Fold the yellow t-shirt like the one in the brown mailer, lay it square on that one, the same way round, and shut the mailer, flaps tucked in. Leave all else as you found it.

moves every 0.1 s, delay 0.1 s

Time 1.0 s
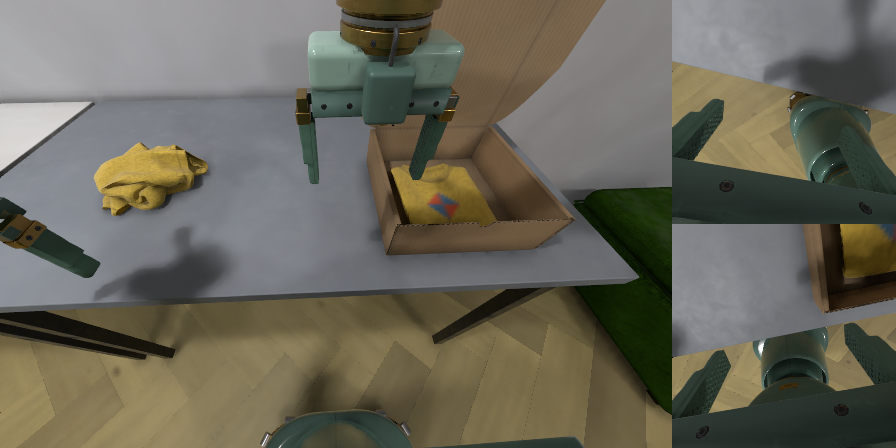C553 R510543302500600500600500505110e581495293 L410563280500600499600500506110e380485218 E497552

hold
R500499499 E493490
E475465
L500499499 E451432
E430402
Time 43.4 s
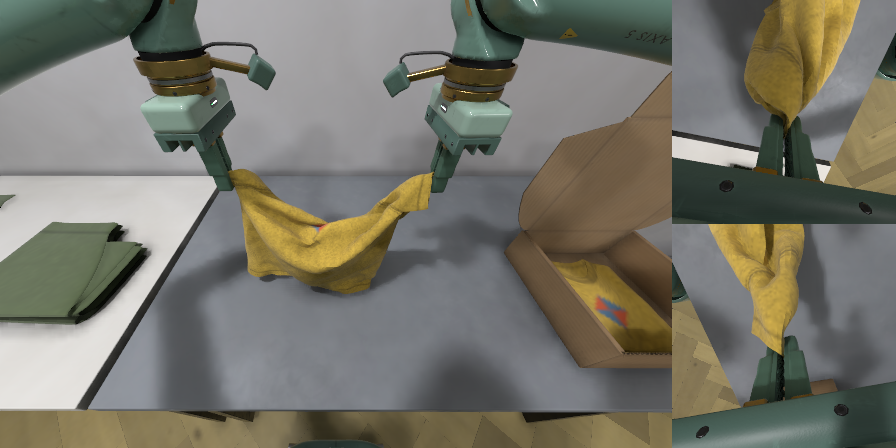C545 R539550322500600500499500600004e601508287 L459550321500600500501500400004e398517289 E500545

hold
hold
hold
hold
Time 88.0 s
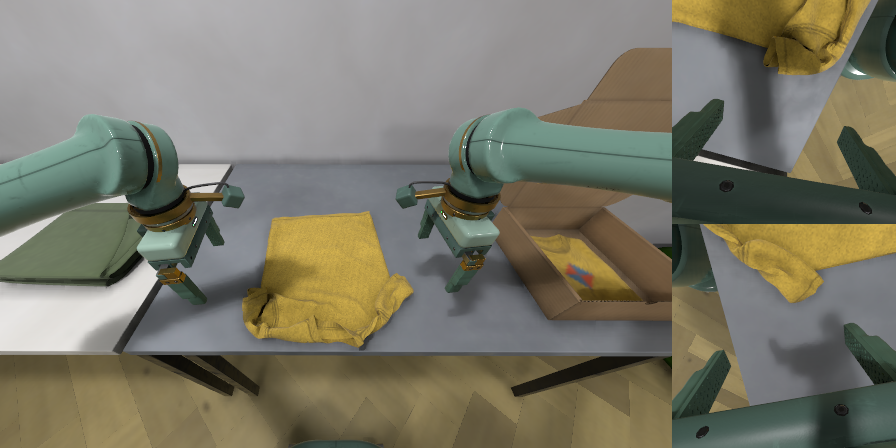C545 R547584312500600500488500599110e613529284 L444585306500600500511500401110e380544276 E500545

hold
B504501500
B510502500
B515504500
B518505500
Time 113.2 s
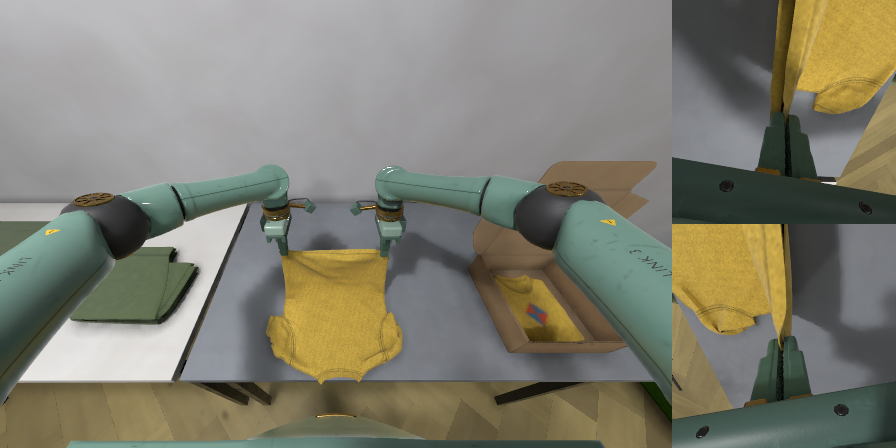C545 R535630351501598482500518598003e575553306 L463631350500598482501482402002e422556305 E500545

R499503503
R500500500
hold
hold
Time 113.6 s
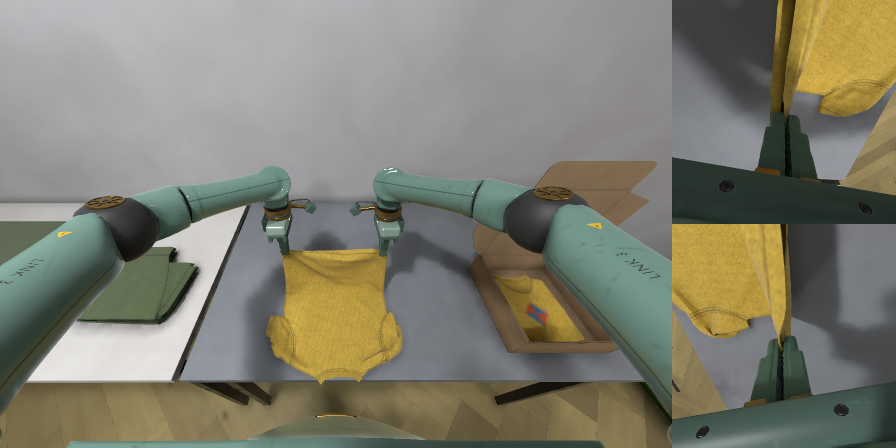C545 R535631352501598482500518598003e574554306 L463632351500598482501482402002e422557305 E500545

L500500500
R500499500
R500499500
hold
R500500500
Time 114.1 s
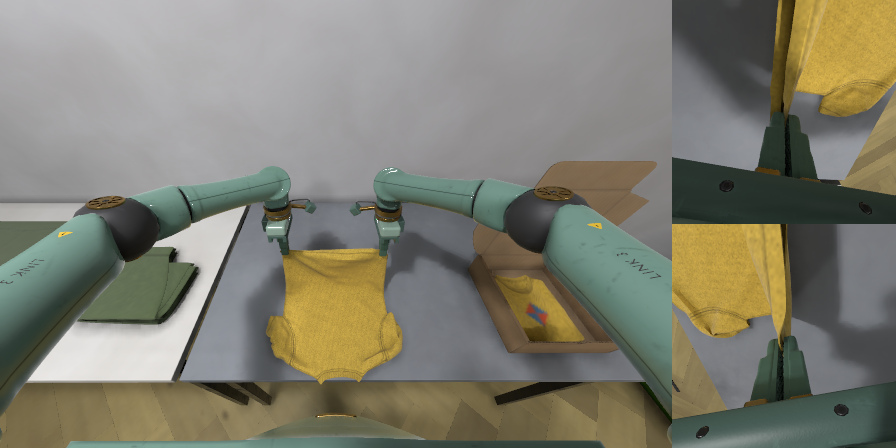C545 R535631352501598482500518598003e574554306 L463632351500598482501482402002e423557305 E500545

hold
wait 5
Re502499501 L500499500e497501501
R500498500 Le496502501
L500499499
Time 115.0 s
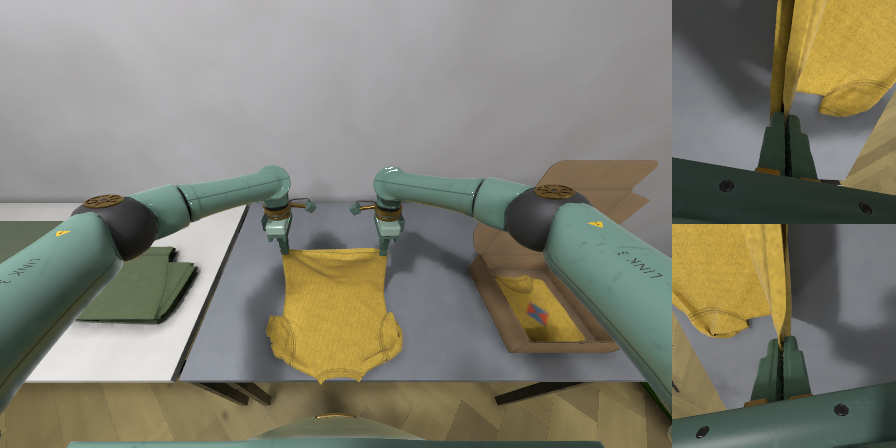C545 R535629352501598482500518598003e575552306 L463630351500598482501482402002e422556305 E500545

Re504502501 Le496503501
Re506505502 Le494505502
Re507506503 Le493506503
Re506504503 L500498500e494505502
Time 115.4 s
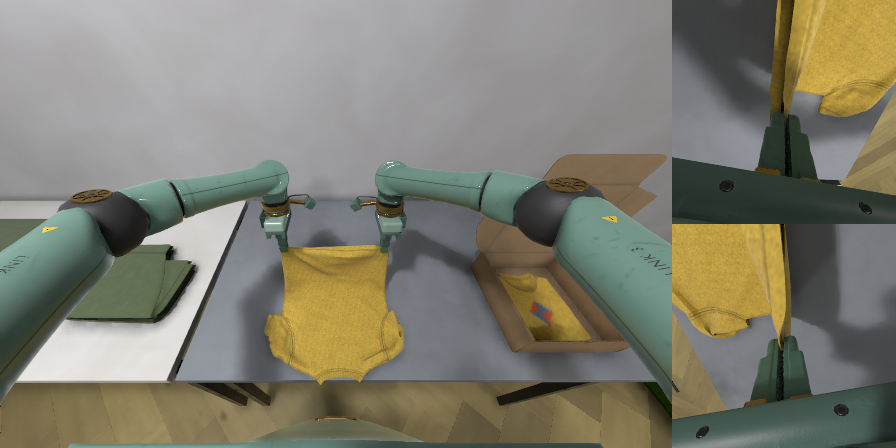C545 R535624351501598483500517598003e577549306 L463625350500598483501483402002e420553305 E500545

Re506505502 Le494506502
Re506506503 Le494506503
R500499499e506507503 Le494507503
Re507507503 Le494508503
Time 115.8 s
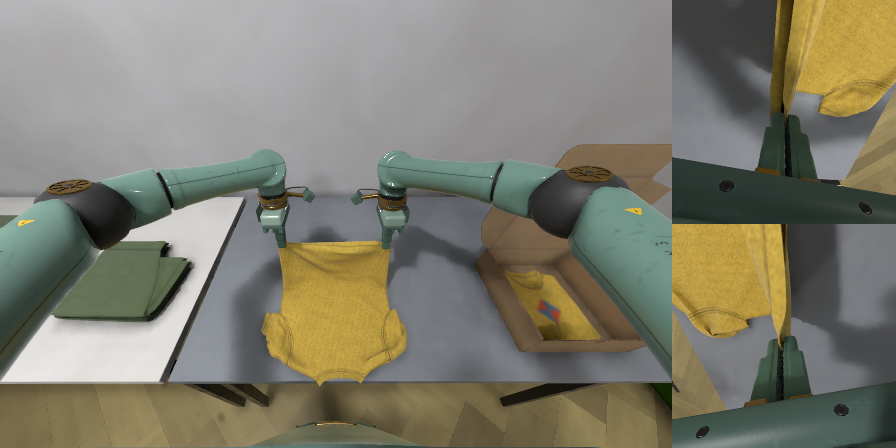C545 R535616349501598483500517598003e579544305 L463618348500598483501483402002e417548304 E500545

Re507507503 Le493508503
Re507508504 Le493509504
Re506508504 Le493509504
Re506508504 L500499499e494509504
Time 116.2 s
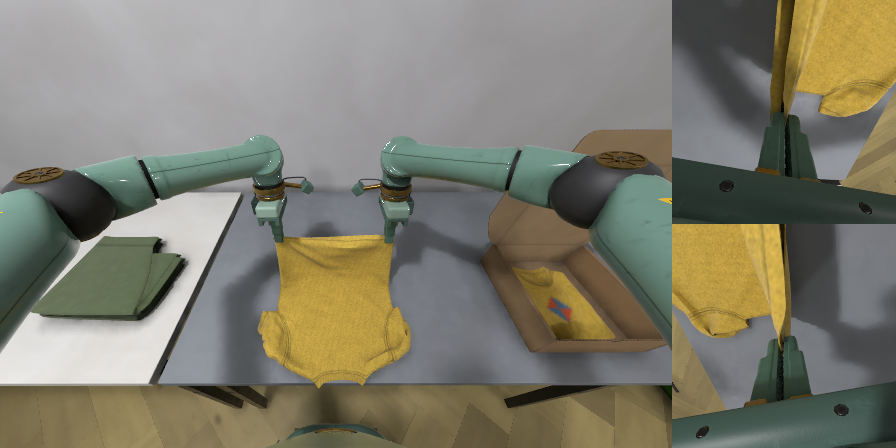C545 R535608346501598483499517598003e582539304 L463609346500598483501483402002e414543303 E500545

Re506509504 Le494509504
Re506509504 Le494510504
Re506509504 L500499499e494510504
R501499500e506509504 Le494509504
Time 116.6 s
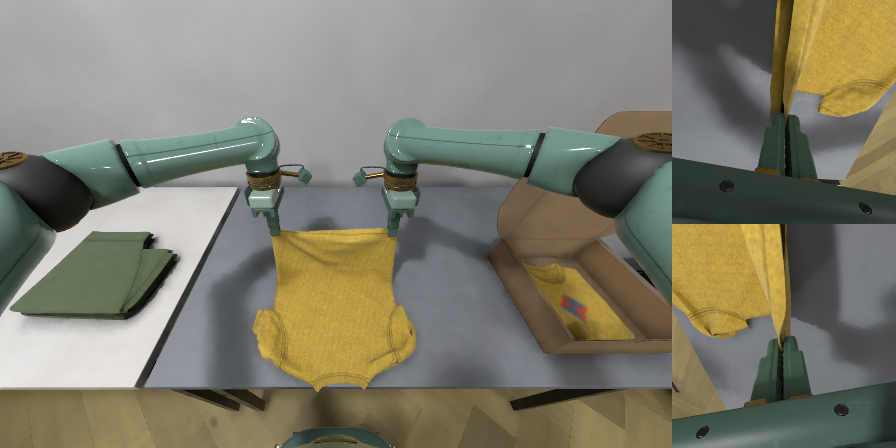C545 R535598343501598483499517598003e585533303 L463599342500598483501483402002e411537301 E500545

Re505510504 Le495509504
Re504509504 Le496509504
R500499500e504508504 Le496509504
R500500500e504509504 Le496509504
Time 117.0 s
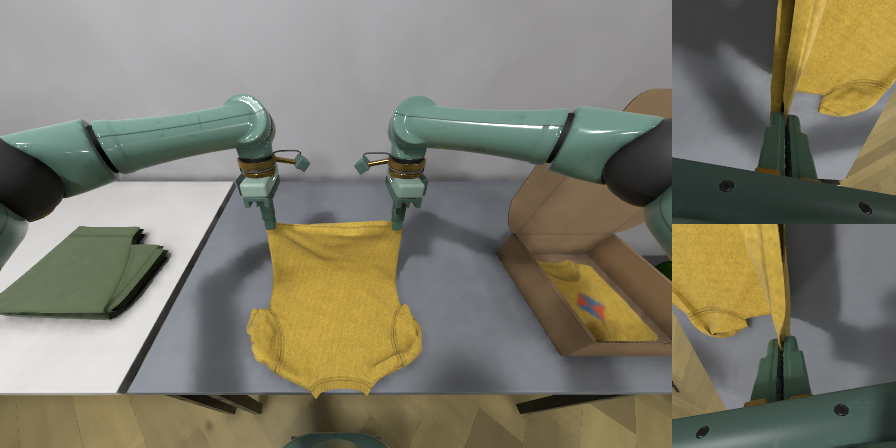C545 R535587339501598483499517598003e587526300 L463589338500598483501483402002e409530299 E500545

Re504509504 Le496509504
Re504509504 Le496509504
Re504509504 Le496509504
Re503509504 L500500499e497509504
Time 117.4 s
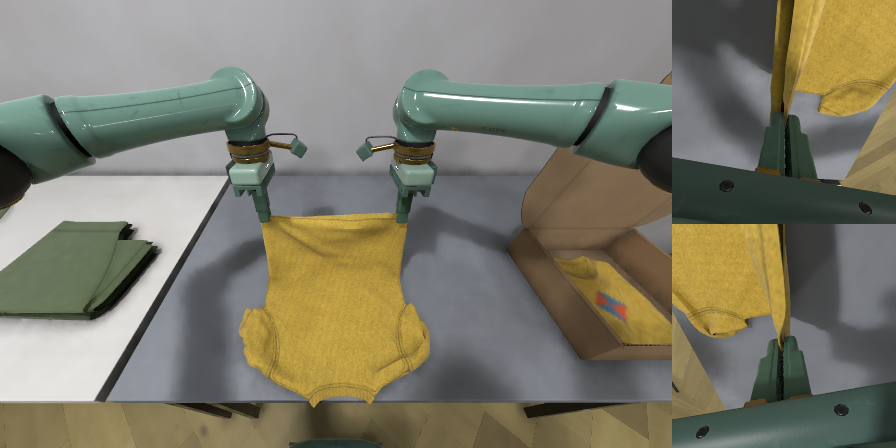C545 R535577334500598483499517598003e589519297 L463578333500598483501483402002e408524296 E500545

Re502508503 L500500499e497508504
R500500500e502507503 Le498507503
Re502507503 Le498507503
Re502507502 Le499506503
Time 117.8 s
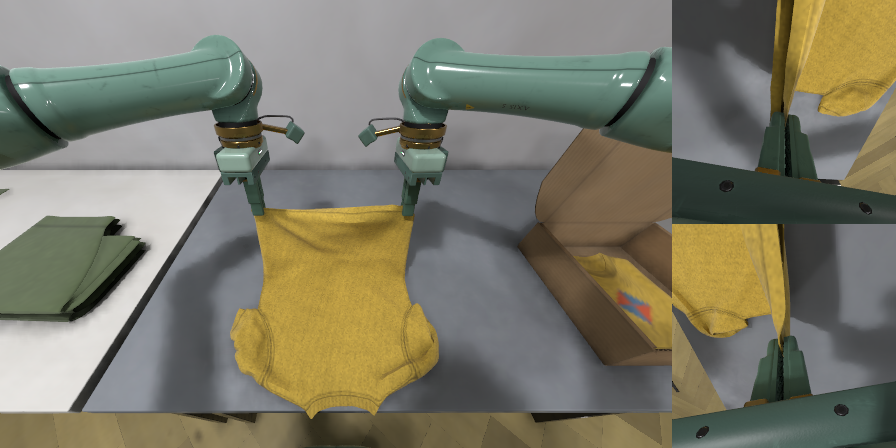C545 R535569330500598482499518598003e590514294 L463570329500598483502483402002e406519294 E500545

Re502507502 L500501499e498506502
Re501505502 Le499505502
R500501499e501505502 Le499506502
Re501504501 Le499505502
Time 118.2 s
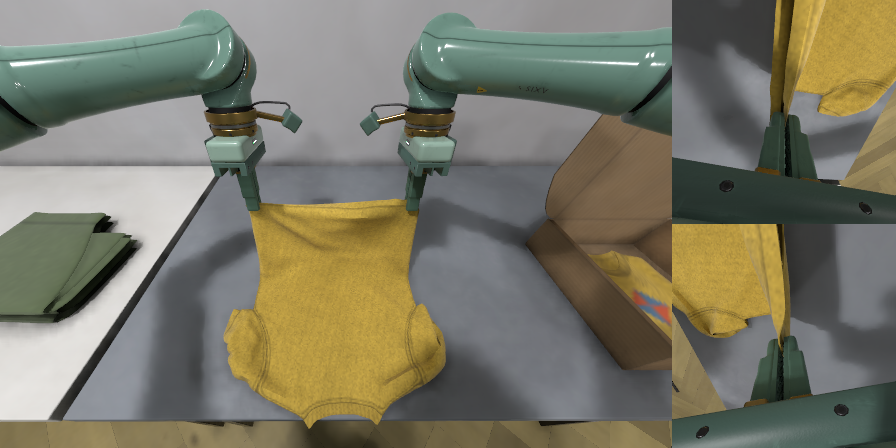C545 R535565328501598482499518598003e591513293 L463566327500598482502482402002e406517292 E500545

hold
Re501504501 L500501499e499503501
R500500500
hold
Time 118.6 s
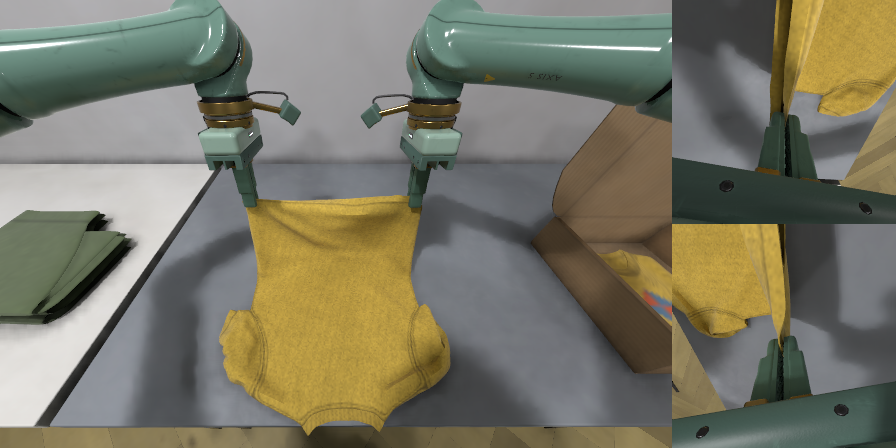C545 R535562326500598482499518598003e591511291 L463563325500598482502482402002e406515291 E500545

hold
hold
R500500499
hold
hold
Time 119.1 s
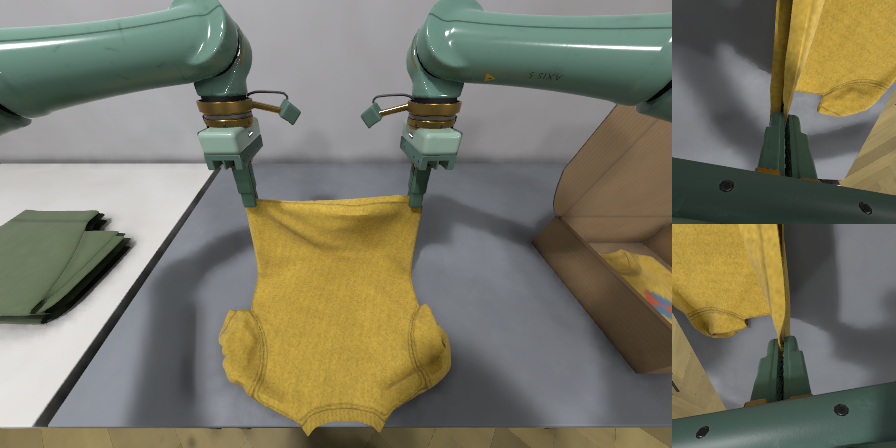C545 R535562326501598482499518598003e591511292 L463563326500598482502482402002e406515291 E500545

hold
R500500500 L500501501
R500506505 L500506505
R500512510 L500511510
R500515513 L500515514
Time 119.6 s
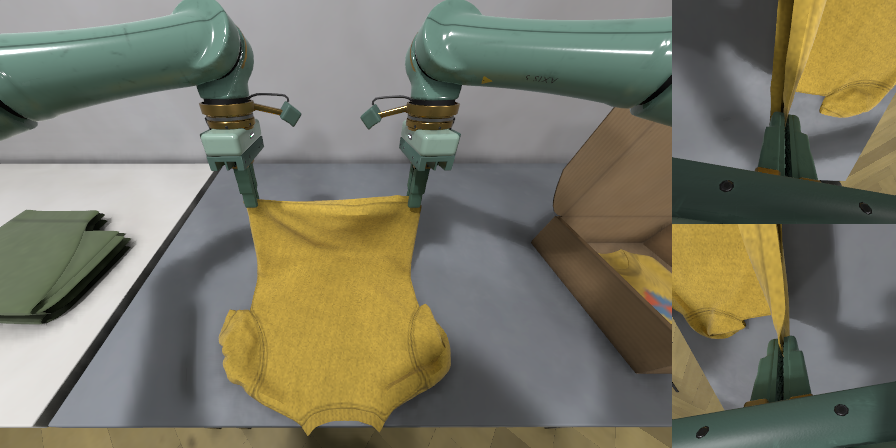C545 R535565329500598482499518598003e590513293 L463566328500598482502482402002e407517292 E500545

R500514514 L500515514
R499514513 L500514513
R499514513 L500514513501501499500
R499515513 L500515514
